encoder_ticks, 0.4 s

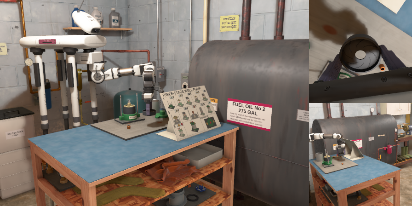R joints -16 97 91 95 83 88 95, 698 -284 109, 1 -1 -100, 11 -99 1, 83. Torso joints 673. Base. Camera 1122 -1962 542, -22 95 -21, 97 22 -1
1868,3157,3087,3128,2991,3044,3129,83,673,0,0,2048

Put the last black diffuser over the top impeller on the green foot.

1785,3224,2998,3265,2905,3096,3056,79,673,0,0,2048
